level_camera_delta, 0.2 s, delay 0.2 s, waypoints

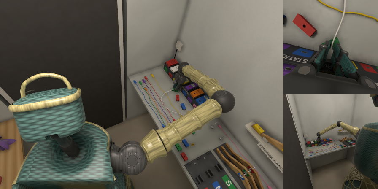R 373 1138 912, 0 100 0, -45 0 89, 16. Base. Camera 1180, 5 81 58, 100 -6 0

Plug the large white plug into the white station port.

R498500500500499500484
